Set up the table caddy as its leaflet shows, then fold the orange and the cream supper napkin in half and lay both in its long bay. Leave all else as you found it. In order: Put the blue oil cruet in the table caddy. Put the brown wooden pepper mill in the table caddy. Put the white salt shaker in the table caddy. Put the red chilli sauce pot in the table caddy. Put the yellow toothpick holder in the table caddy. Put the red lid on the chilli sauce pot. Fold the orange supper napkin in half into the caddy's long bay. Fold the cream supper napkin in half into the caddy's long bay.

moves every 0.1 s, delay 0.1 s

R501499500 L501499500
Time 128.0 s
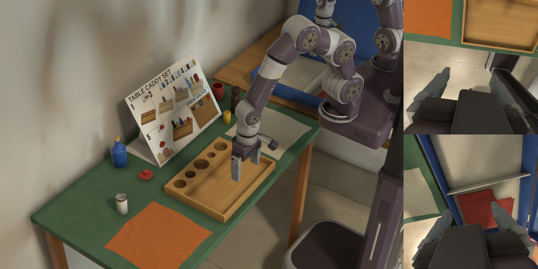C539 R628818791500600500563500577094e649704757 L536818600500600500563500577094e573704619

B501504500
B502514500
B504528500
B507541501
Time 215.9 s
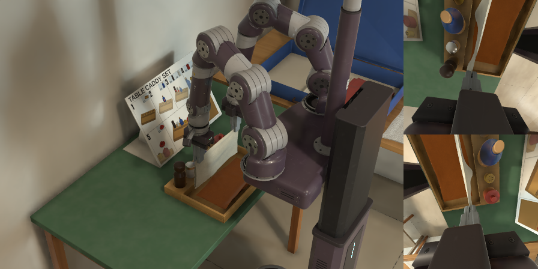C539 R532836676500600500420500560002e552712668 L499836633500600499581500441002e512712617

R496520504 L495520505500500500500
R503519500 L500519500
R510518494 L508517494
R517518488 L517517488
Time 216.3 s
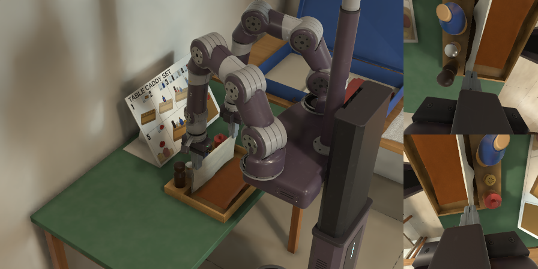C539 R533844676500600500420500560002e547719669 L499845633500600499581499441002e509719621

R523519484e499516494 L522519484e498514513
R525521483e505520492 L523520484e496517517
R524522484 L522521485
R522523485 L522522485
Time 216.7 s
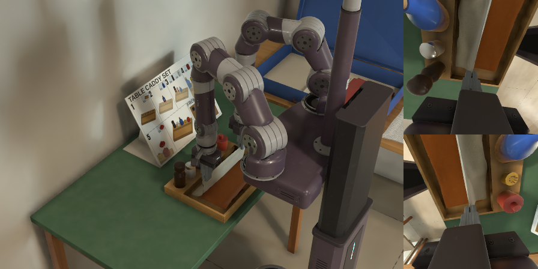C539 R542853669500600500420500560002e547727666 L508854626500600499581500441002e508727626

R522522485 L521522485
R520521486 L519522486
R518520488 L517520488
R515518491 L514517490
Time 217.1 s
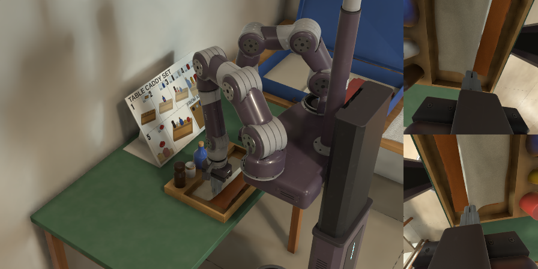C539 R550863663500600500420500560002e544736664 L516863620500600499581500441002e510738631

R511514493500500500510 L510514493501500500508
R508509495500500499508 L506509496
R504505497 L504504498500500500500
R503503498 L504502498
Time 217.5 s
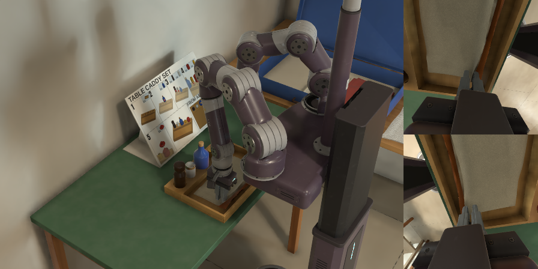C539 R553867661501600500420501560010e543741663 L519868618500600500581500441010e511743632

R504502497 L504502498
R506502496 L506502496
R508503495 L507503495
R507504495 L507504495
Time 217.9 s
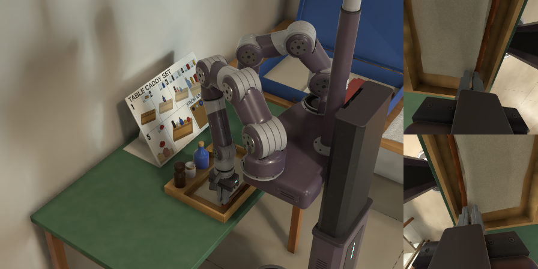C539 R555869659501600500420501560010e543743662 L522869616500600500581500441010e512745633

R505504496 L505505496
R504504497 L504504497
R503503498 L503503498
hold
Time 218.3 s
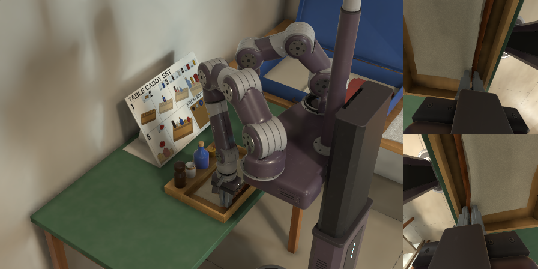C539 R557871658501600500420501560010e543746661 L523871615500600500581500441010e513748634

R501500499
hold
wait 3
L501500501
R501500500
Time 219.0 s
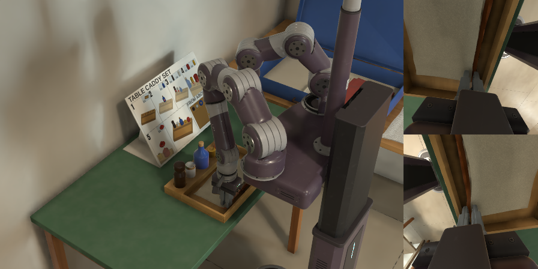C539 R557871658501600500420501560010e542746660 L523871615500600500581500441010e513748634

hold
hold
hold
R500491501 L500491499
R500481502500500501507 L499481499500500500506
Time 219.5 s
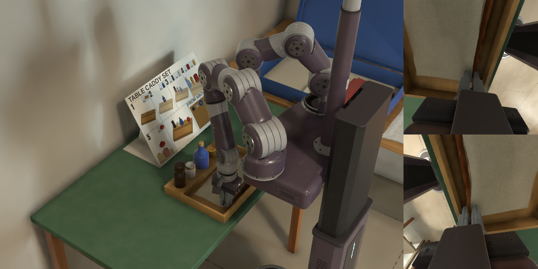C539 R557871658501600500420501560010e543744661 L523871615500600500581500441010e513746634

R500469503 L497469499
R500460504500500500540 L496460499500500500540
R500453506 L494453498500500500540
R499450510500500499540 L490450498500500500540
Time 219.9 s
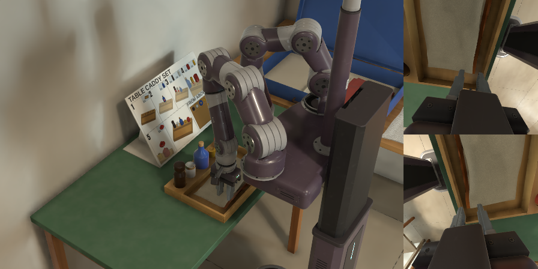C539 R556856660500600500420500560057e549727662 L521856615500600500581500441056e513728628

R498454515500500499532 L485454497500500500532
R498462519500500499508 L481462496499500500509
R497473520 L481474497
R497484516 L484485498
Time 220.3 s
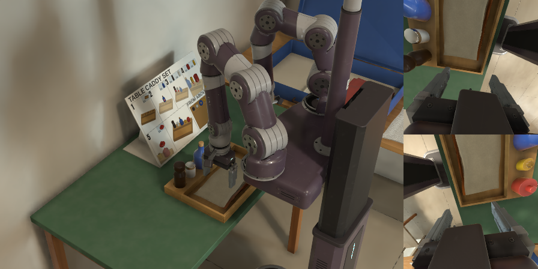C539 R556837667500600500420500560094e560710666 L514838614500600500581500441094e513710615

R498493509e498493507 L490493499e498494492
Re494498504
R500499500
hold
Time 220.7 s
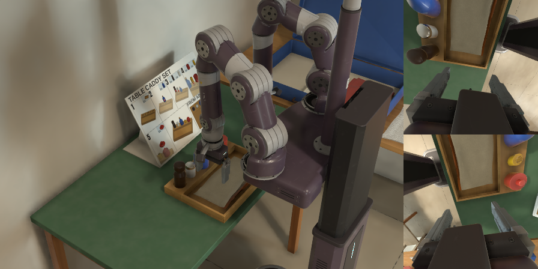C539 R555835671501600500420501560094e560708668 L511835614500600500581500441094e512708612

hold
L501499499
hold
hold
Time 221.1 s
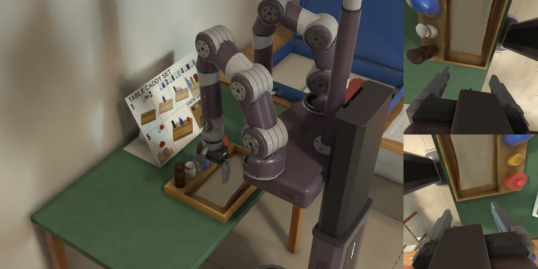C539 R555835671501600500420501560094e560708668 L511835614500600499581500441094e512708612

hold
hold
hold
hold
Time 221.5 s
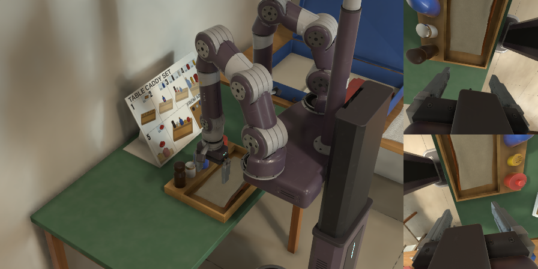C539 R555835671501600500420501560094e560708668 L511835614500600499581500441094e512708612

hold
hold
hold
hold
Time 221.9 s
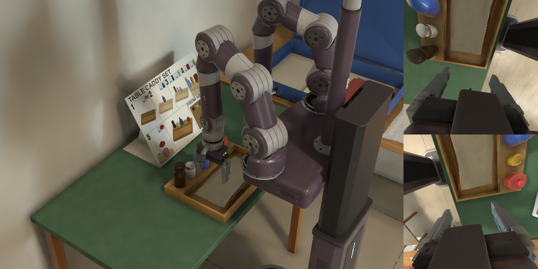C539 R555835671501600500420501560094e560708668 L511835614500600499581500441094e512708612

done
